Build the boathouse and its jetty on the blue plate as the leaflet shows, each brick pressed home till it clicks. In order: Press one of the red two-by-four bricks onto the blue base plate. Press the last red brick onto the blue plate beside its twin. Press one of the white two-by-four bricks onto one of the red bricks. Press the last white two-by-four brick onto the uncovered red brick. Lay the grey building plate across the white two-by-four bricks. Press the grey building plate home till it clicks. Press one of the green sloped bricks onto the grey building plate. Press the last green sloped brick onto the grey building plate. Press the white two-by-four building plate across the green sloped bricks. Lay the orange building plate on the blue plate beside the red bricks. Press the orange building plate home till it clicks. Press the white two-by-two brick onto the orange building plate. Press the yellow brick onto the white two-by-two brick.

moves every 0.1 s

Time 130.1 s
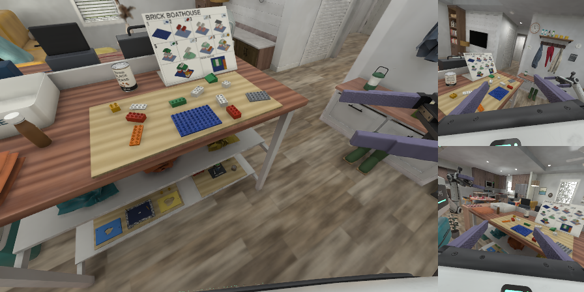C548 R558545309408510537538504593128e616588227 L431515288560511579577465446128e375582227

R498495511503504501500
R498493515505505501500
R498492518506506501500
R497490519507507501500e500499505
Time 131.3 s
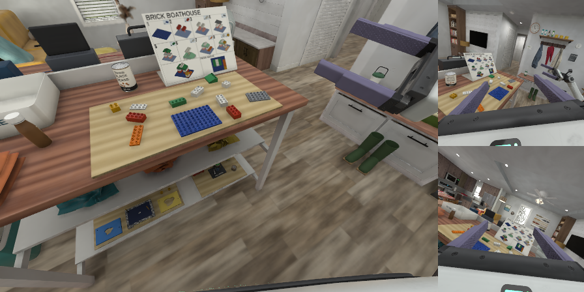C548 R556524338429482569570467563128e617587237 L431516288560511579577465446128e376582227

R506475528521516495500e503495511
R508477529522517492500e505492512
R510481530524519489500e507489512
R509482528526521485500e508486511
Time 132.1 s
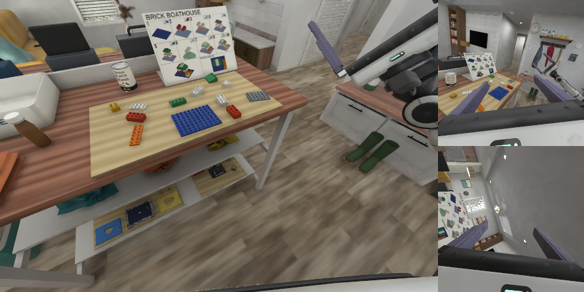C548 R561507357455448573549418471128e623575247 L431515288560511579577465446128e375581227

R492490496539524465500
R487487484543523465500
R481482466546517469500e508479505
R476478448546510475500e508477504
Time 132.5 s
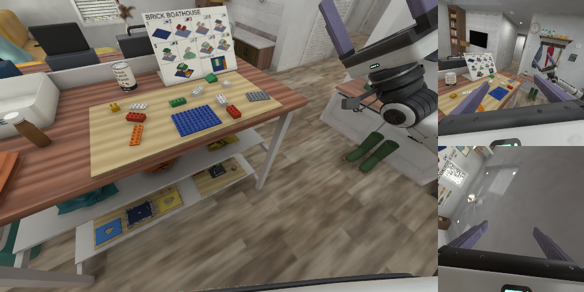C548 R555501347444432548494446416128e626566250 L431515288560511579577465446128e375582227

R474479433546504480500e507480502
R474488423546499483500e505484502
R475501419546495484500e505485502
R479515417545492485500e504486502
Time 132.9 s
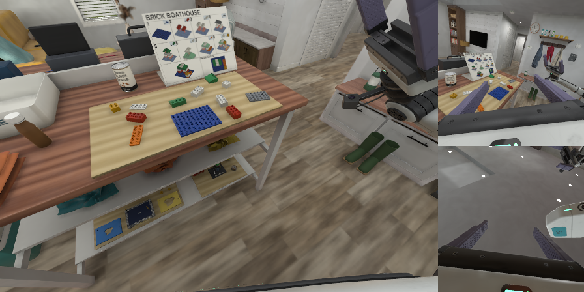C548 R543498314425434498489514402128e629559251 L431516288560511579577465446128e376582227

R485529418544489485500e504486501
R490545421545487484500e503487502
R493558432545487482500e500491506
R493564453541489481500e498496509
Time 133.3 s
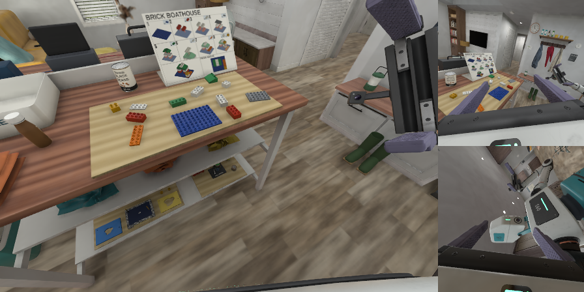C548 R538520283417472452516571431128e631553251 L431515288560511579577465446128e375582227

R492563475537492481500e495498515
R492559493534495482500e495499515
R494556505532497483500e494498516
R497552514531498484500
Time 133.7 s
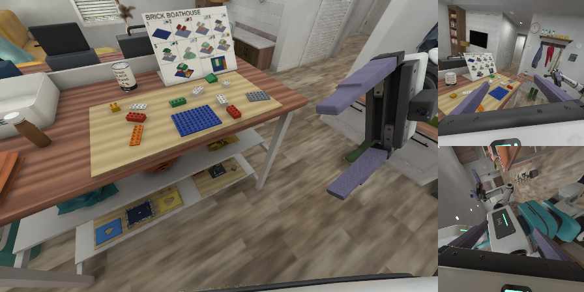C548 R535545281420521444541587474128e629552257 L431515288560511579577465446128e375581227

R500548522530499484500
R503544527529499484500
R507538531528499484500e494493514
R510532535527499484500
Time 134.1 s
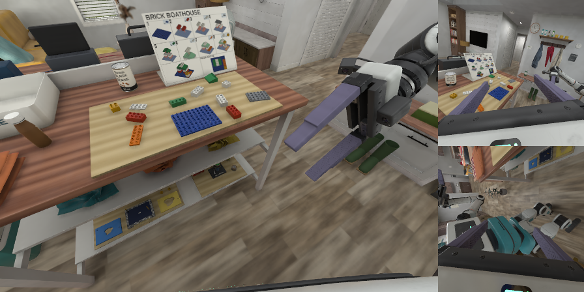C548 R537563294431561460562578511128e626551264 L431515288560511579577465446128e375581227

R513526537525499485500
R515520538523499485500
R516515539522499485500
R516510538521500486500
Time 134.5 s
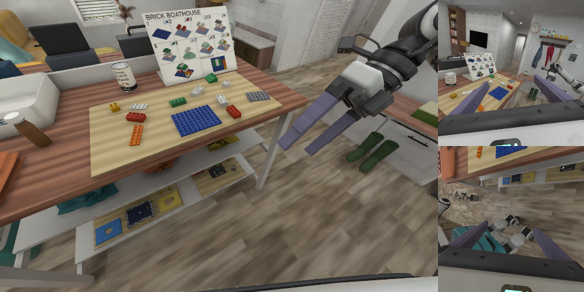C548 R544571310448584484576554536128e623549270 L431515288560511579577465446128e375581227

R517505537519500487500
R517501535518500488500e497489507
R516498532516501488500e497490506
R515495529515501489500
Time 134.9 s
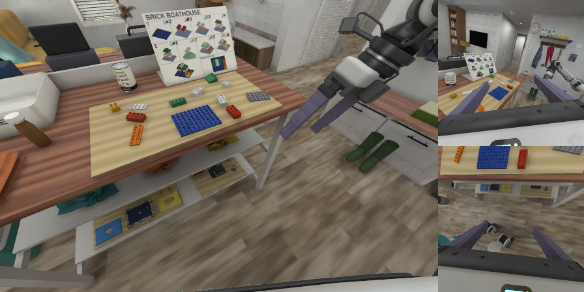C548 R551572323463593504584531545128e621546273 L431515288560511579577465446128e375582227

R514493527513500490500
R513492524512501491500
R511491520510501493500
R510492516508501494500
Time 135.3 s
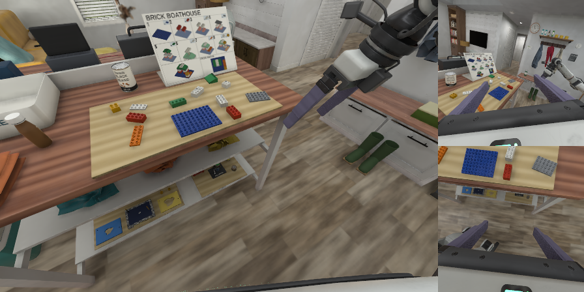C548 R557568334477595522587509548128e620544276 L431516288560511579577465446128e376582227

R508493514507501495500
R506494511506500496500
R504495508504500497500
R503497504502500498500
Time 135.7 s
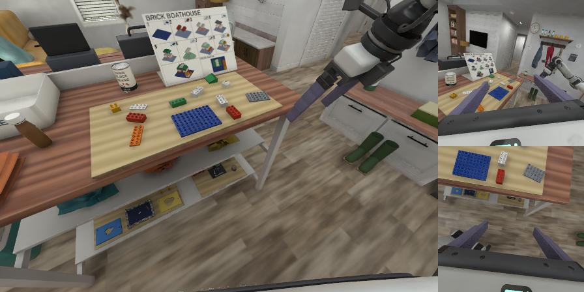C548 R560566339483594529588501548128e619542277 L431516288560511579577465446128e376582227

R501499502
hold
hold
L501506506499500501500
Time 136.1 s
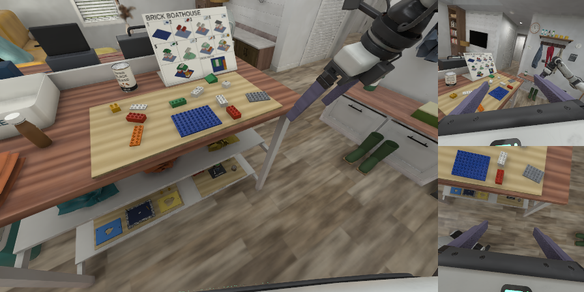C548 R560565339483594530588500548128e619542277 L431516288560511579577465446128e376582227

L503513513497500503500
L504523522494500505500
L505530529492500507500
L506535534491500509500
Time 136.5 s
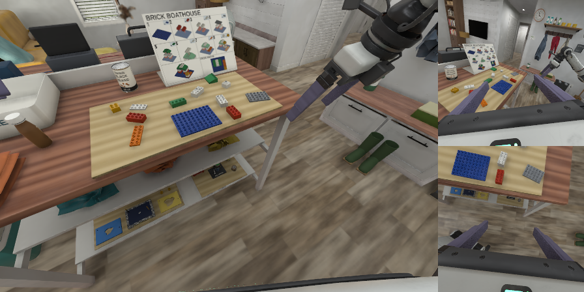C548 R560565339483594530588500548128e619542277 L433527299559524577580467449128e375581225

L507538536491499509500
L507538537491499509500
L507538537490499509500
L507537536491499509500
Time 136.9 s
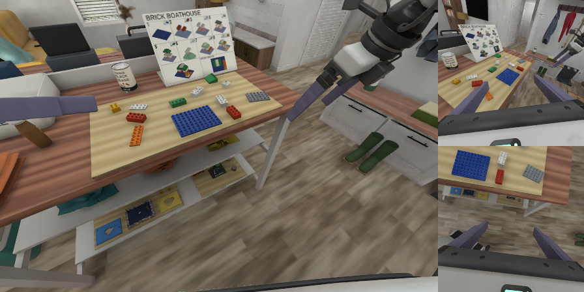C548 R560565339483594530588500548128e619542277 L436544315554543573584472454128e369571224

L507534533492500509500e479448503
L504527525493500508500e482444502
L499519517494499506500e489456503
L498514512495499505500e497478512
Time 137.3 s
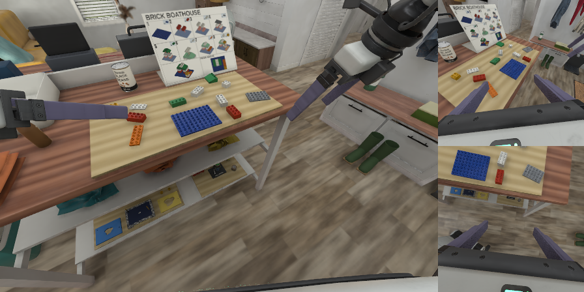C548 R560565339483594530588500548128e619542277 L438554325548556568587477457128e362549226

L497512512495499505500e502500522
L497513511494500505500e507514530
R500501500 L495515509491500508500e509516536
L491515506488500511500
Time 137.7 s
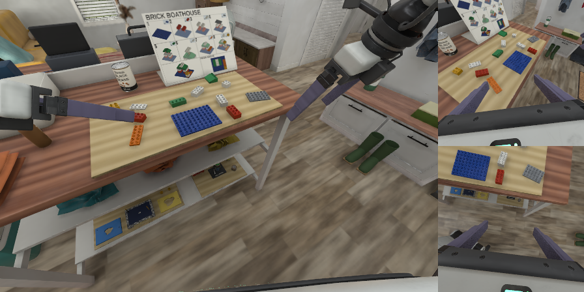C548 R560565339483594530588500548128e619542277 L436559329543565562589480459128e364553238

L487512502487500513500
L485510499487499513500e510494533
L484508496487499513500e510490530
L483506494487500513500e510490527
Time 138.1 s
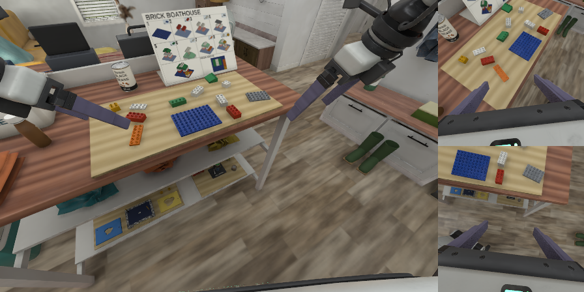C548 R560565339483594530588500548128e619542277 L429564328526585546592492463128e369551252

L484504492487500512500e509489523
L485502492489500510500e506487516
L489501494492500508500e503488510
L492501496495500505500e502491506
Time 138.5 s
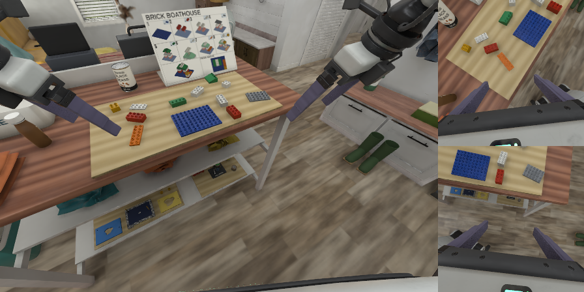C548 R560565339483594530588500548128e619542277 L424565326514593533593499463128e371546260

Le501495503
hold
hold
B501500500
B508500503
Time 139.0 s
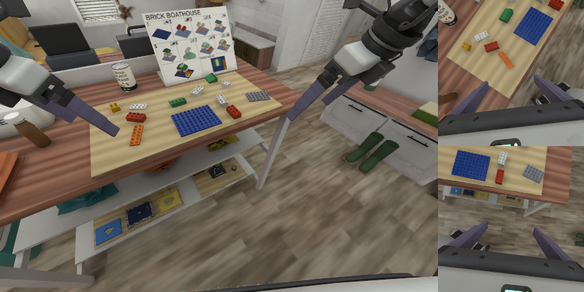C548 R560565339483594530588500548128e619542277 L423565325513594532593500463128e372545260

B520500509
B534500515
B546501520
B554501523
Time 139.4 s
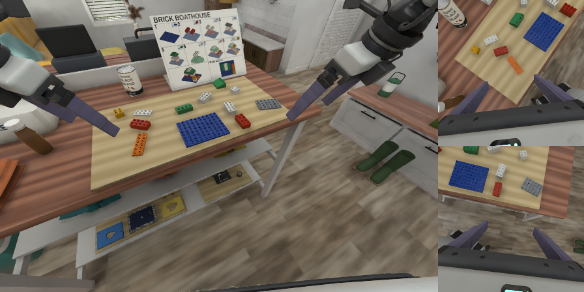C548 R560565339483594530588500548128e619542277 L423565325513594532593500463128e371546260

L499500501 B559502526
L499500500 B561502527
B560501526
B556501524
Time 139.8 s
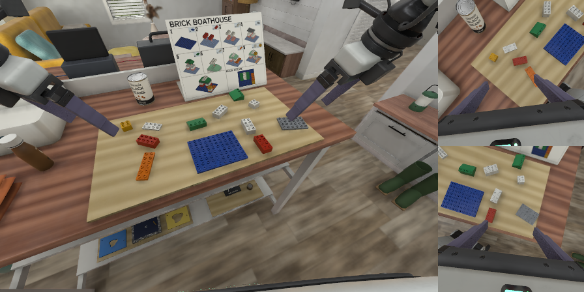C548 R560565339483594530588500548128e620542273 L423565325513594532593500463128e372545258

B548501521
B538501517
L501499499 B525500511
L501499499500500501500 B512500505
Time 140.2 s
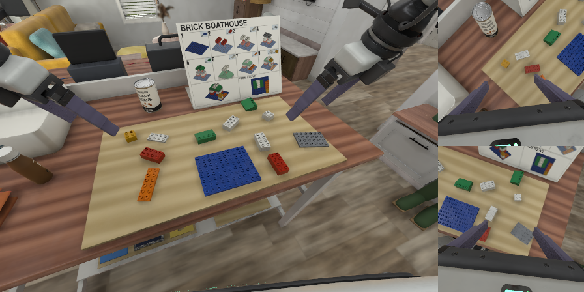C549 R560565339483594529588500548128e619542277 L423565325513594532593499463128e372545259

hold
hold
hold
hold
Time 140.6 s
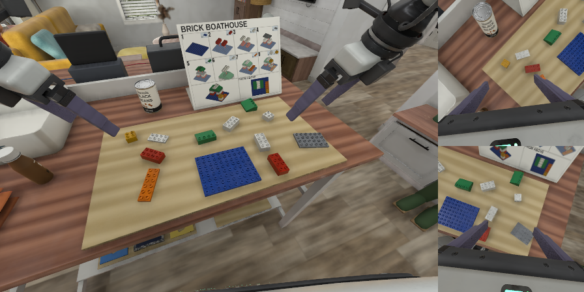C548 R560565339483594530588500548128e619542277 L423565325512594532593500463128e372545260

hold
hold
L507504500500500500460e501497502
L516508501500500500460e501494503
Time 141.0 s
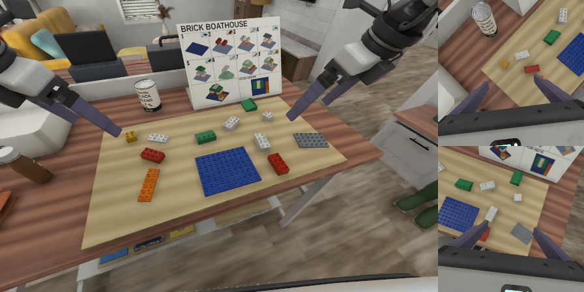C548 R560565339483594530588500548128e619542277 L425566326512594532593500463128e372545261

L526514503500499500460e504493508
L534519503499499500500e509497515
L539525503499499500475
L539529503
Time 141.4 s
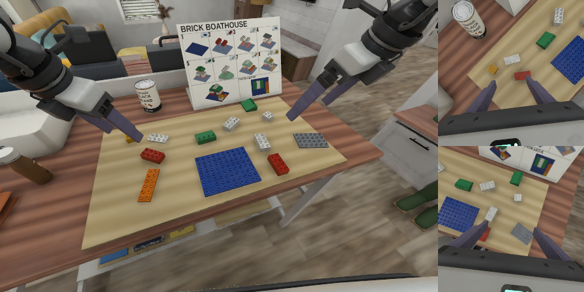C548 R560565339483594530588500548128e619542277 L438574327511594531594501465084e376544267

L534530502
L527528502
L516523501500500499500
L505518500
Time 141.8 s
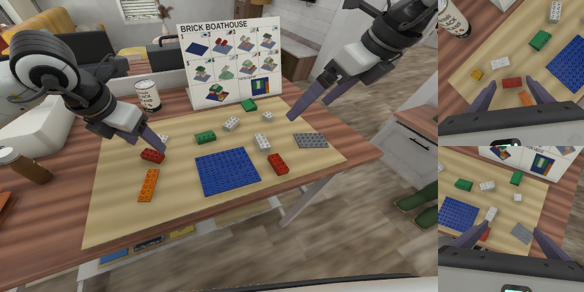C548 R560565339483594530588500548128e619542277 L450587327512594531594500465084e381550272

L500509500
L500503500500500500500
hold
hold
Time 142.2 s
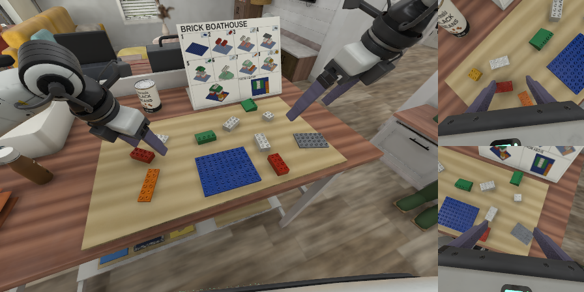C548 R560565339483594530588500548128e619542277 L450588327512594531594500465084e381551271

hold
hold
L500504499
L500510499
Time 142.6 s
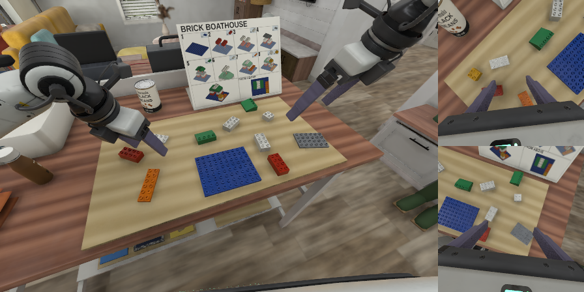C548 R560565339483594530588500548128e619542277 L450590327512594531594500465084e381552271

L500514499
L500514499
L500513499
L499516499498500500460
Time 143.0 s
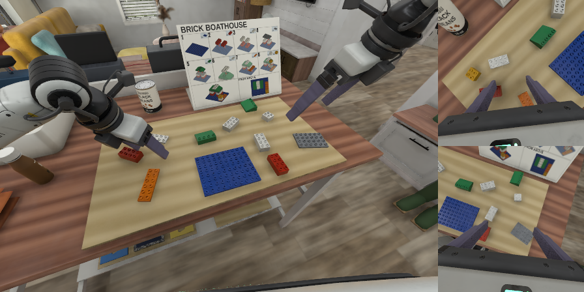C548 R560565339483594530588500548128e619542278 L449592328510594533594502465084e380553271

L500517499497500499460
L500516499497500498460
hold
L500516499
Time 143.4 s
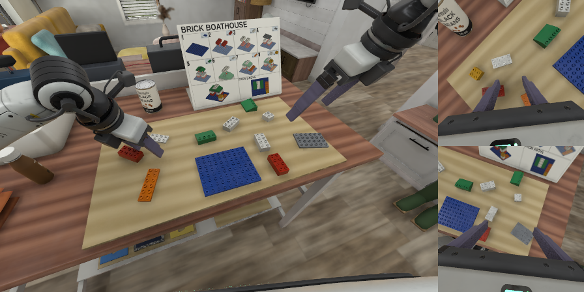C548 R560565339483594530588500548128e619542277 L449593328508594533594504466050e381553271

L507517496496501495460
L505512497496501495460
L501508498497500497477
hold
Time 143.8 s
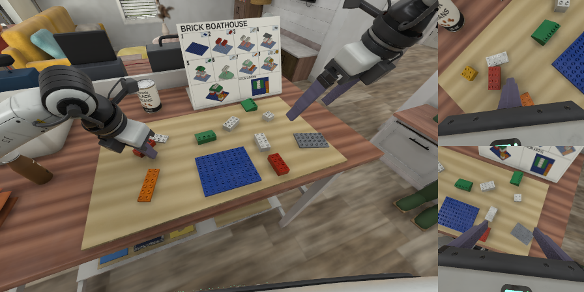C548 R560565339483594530588500548128e619542277 L450596327510595531594501465000e381555270

hold
hold
hold
L500494500
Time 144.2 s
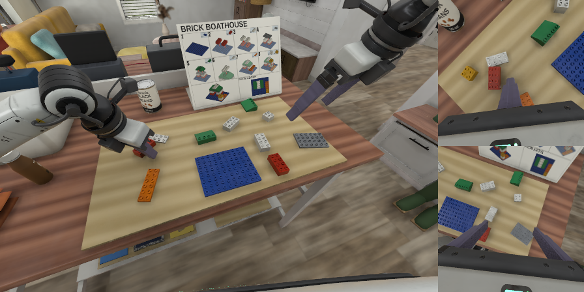C548 R560565339483594530588500548128e619542277 L450596327511595530594500465000e380555270

L499486501
L496479505500502499500
L492478509500504499540
L485487513501506500540
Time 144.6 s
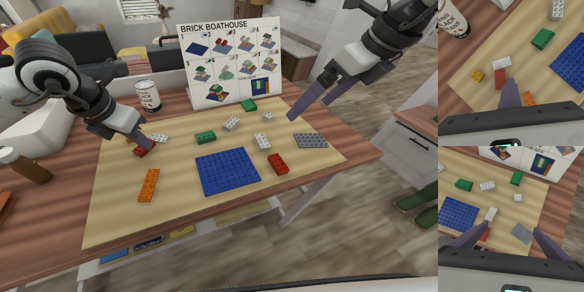C548 R560565339483594530588500548128e619542277 L447588329513594530592500461000e380551270

L482497516501507500540
L485502515501506500540
L490503511501505500540
L494502505501503500527
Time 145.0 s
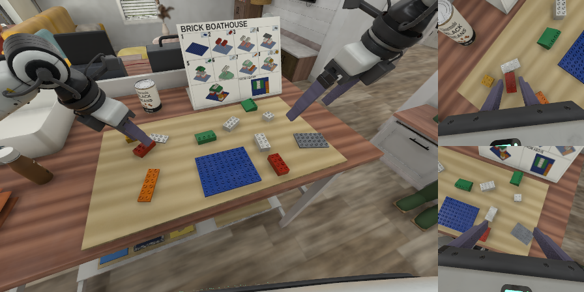C548 R560565339483594530588500548128e619542277 L441588335516594530589500454052e378551268

hold
hold
hold
hold
hold
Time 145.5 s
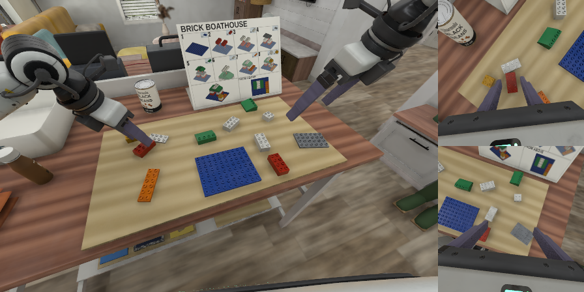C548 R560565339483594530588500548128e619542277 L441588335516594531588500453052e378551268

L500505501
L501511501
L501514500499500500500
L500514500
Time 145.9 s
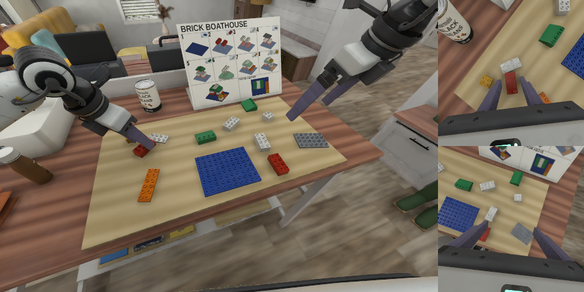C548 R560565339483594530588500548128e619542277 L441593335516594530588500453052e378552267

L500513500
L500511500
hold
hold
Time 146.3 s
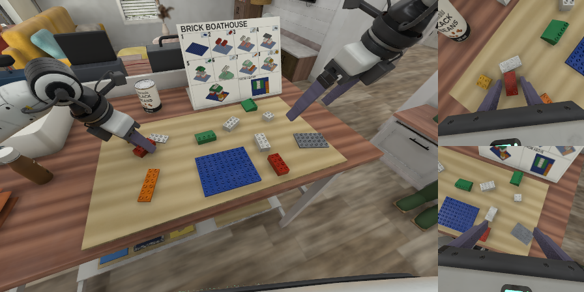C548 R560565339483594530588500548128e619542277 L441596335516594530588500453052e378554266

L500500500
L500500500500500500460
L500500500500500500460
L500500500500500500460
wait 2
L500500500500500500462
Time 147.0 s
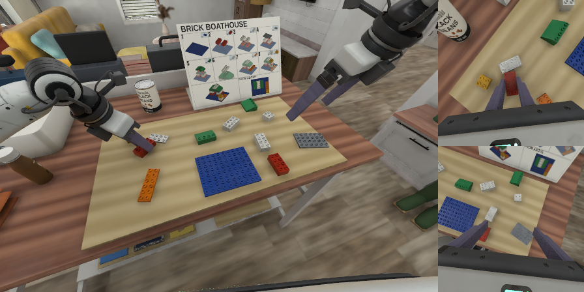C548 R560565339483594530588500548128e619542277 L441596335516594530588500453030e378554266

hold
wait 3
L500492500
L502482499500499500500
L512475496500494500500
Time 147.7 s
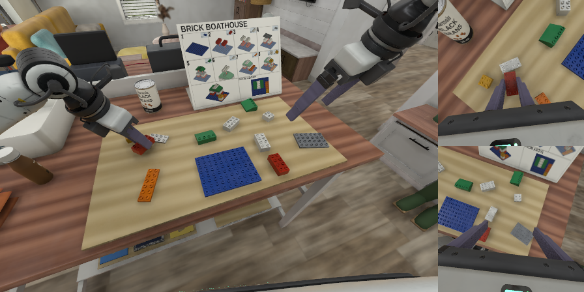C548 R560565339483594530588500548128e619542277 L442591335515594530589500455030e378553267

L524473492500489500500
L534480488500485500500
L541489486500483500500e526492529
L544494485500482500500e530483531
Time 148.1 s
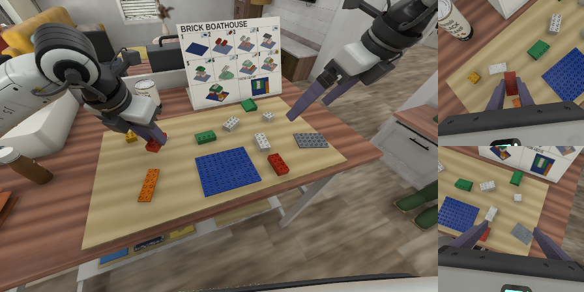C548 R560565339483594530588500548128e619542277 L455584330509594533596500473030e387549278

L544495484499481500500e531473530
L543498484499481500500e534466528
Re500500500 L543500484500481499500e538464525
L543502484500480499500e542466522
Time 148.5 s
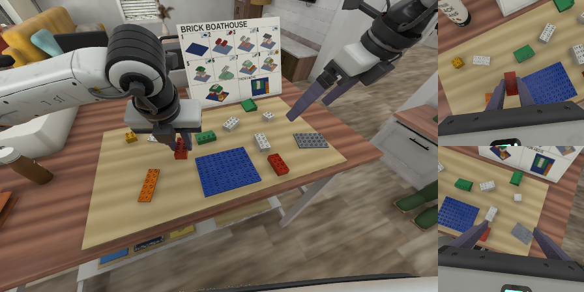C548 R560565339483594530588500548128e619542277 L474583323499594534600500501030e402536290

L543504484500481499500e548469519
L538510486500484500500e546481515
L529516489500487500500e535494510
L516519493499492499500
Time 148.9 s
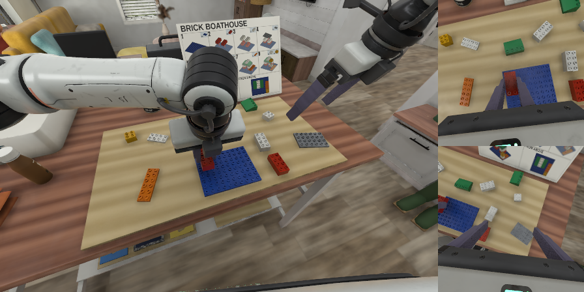C548 R560565339483594530588500548128e619541277 L491588316490594533596501527030e421526296

L506517498
L501510500500500499500
hold
L500500499
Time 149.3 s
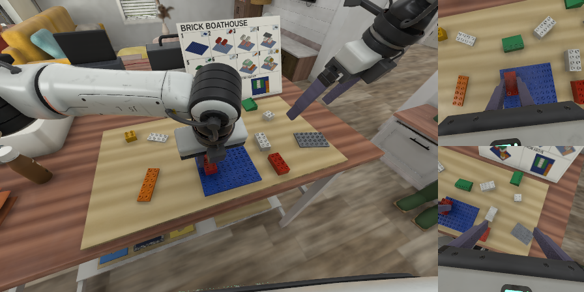C548 R560564339483594530588500548128e619542277 L492591316491594532596500528030e423529297

hold
hold
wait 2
L500502500
L500504500
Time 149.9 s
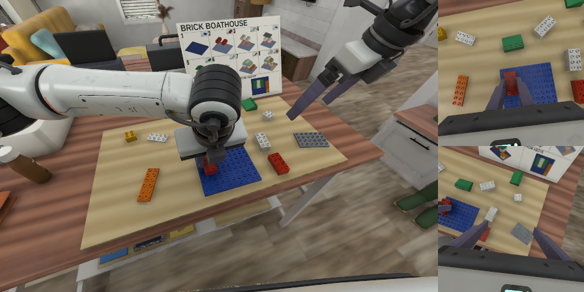C548 R560564339483594530588500548128e619542277 L492592316491594532596500528030e423529297

L500505499
L500505499
L500503500
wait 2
L500505500
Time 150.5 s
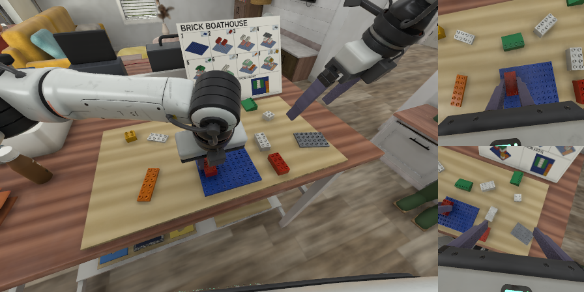C548 R560564339483594530588500548128e619542277 L492593316491594532596500528030e423530297

L500508500499500500500
L500511500
L500514500498500500500
L500516500
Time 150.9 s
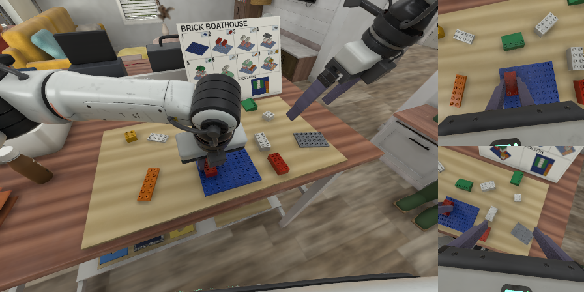C548 R560564339483594530588500548128e619542278 L492594316490594532596500528030e423530297

L500516500
L500517500
L500518500497500500500
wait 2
L500511500498500500500
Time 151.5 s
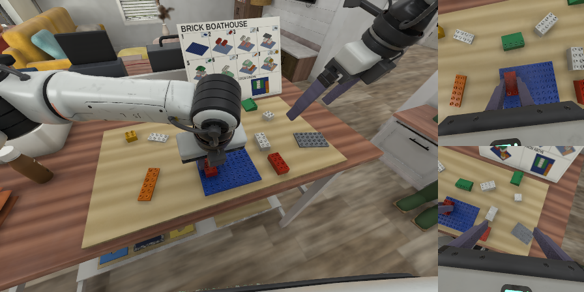C548 R560564339483594530588500548128e619542278 L492594317490594533596500528030e423531298

L500505500499500500514
L500502500
L500500500
hold
